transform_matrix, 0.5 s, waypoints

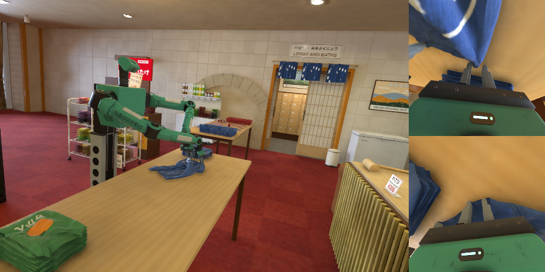R 666 225 23, 17 37 -91, 69 -71 -15, 24. L 537 280 25, 17 37 -91, -98 16 -12, 24. Base. Camera 1246 -1415 593, -33 92 -20, 93 35 10
right matrix: 0.702 0.692 0.171 0.666 0.606 -0.706 0.367 0.225 0.375 -0.154 -0.914 0.023; gripper: 0.024
left matrix: -0.099 -0.980 0.170 0.537 -0.916 0.156 0.370 0.280 -0.389 -0.119 -0.914 0.025; gripper: 0.024
base: 0.000 0.000 0.000

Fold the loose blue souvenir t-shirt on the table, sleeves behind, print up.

right matrix: 0.703 0.691 0.170 0.667 0.606 -0.706 0.366 0.225 0.373 -0.155 -0.915 0.023; gripper: 0.031
left matrix: -0.099 -0.981 0.170 0.537 -0.915 0.157 0.372 0.280 -0.391 -0.118 -0.913 0.025; gripper: 0.031
